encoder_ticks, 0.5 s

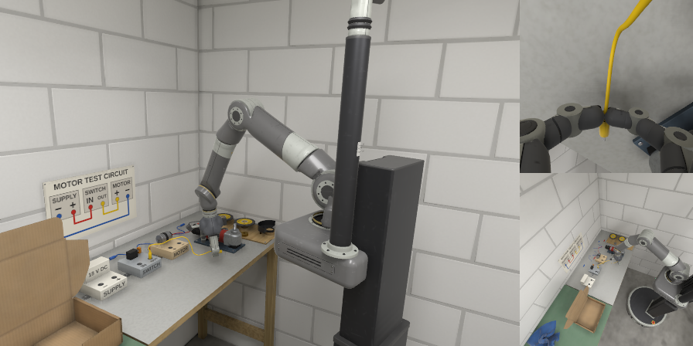R joints -11 54 -7 98 -10 35 28, 616 22 904, 0 -12 -99, 88 -48 5, 0, tips 0 -15 158, 30 116 164, 0 8 159, -30 116 165. Torso joints 919. Base. Camera -461 848 1561, 69 -69 -22, -71 -71 3
1918,2660,1963,3159,1933,2442,2365,0,0,-15,158,30,116,164,0,8,159,-30,116,165,919,0,0,2048

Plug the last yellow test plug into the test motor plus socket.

1910,2638,1962,3173,1955,2410,2397,0,0,-11,156,30,116,164,0,4,158,-30,116,163,919,0,0,2048
